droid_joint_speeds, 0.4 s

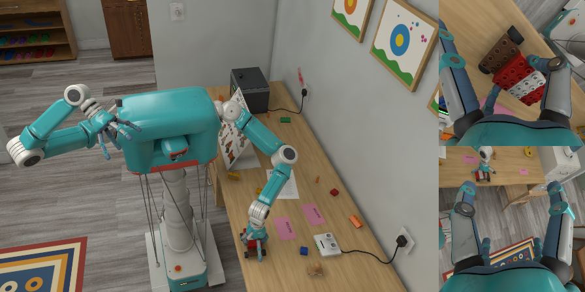R joints 87 74 -13 126 -68 91 -38, 312 -182 609, 51 55 -66, 62 -77 -16, 126, tips 0 -73 123, 72 0 123, 0 72 123, -72 0 123. L joints 43 49 -56 92 -118 80 -49, 455 281 48, 3 -2 -100, -9 -100 2, 56, tips 0 38 122, 99 0 106, 0 -32 122, -100 0 105. Torso joints 486. Base. Camera 1279 -101 1412, -72 19 -67, 25 97 1

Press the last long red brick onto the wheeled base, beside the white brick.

[0.00, 0.01, 0.01, 0.00, 0.01, 0.00, 0.00, 0.00, 0.000, 0.000, 0.000, 0.000, 0.000, 0.000, 0.000, 0.000, 0.000, 0.000, 0.000, 0.000, 0.02, 0.03, 0.01, 0.05, 0.02, 0.03, 0.02, 0.66, 0.000, 0.080, 0.040, 0.001, 0.000, 0.003, 0.000, -0.099, 0.077, 0.000, 0.000, 0.000, 0.000, 0.000, 0.000, 0.000]
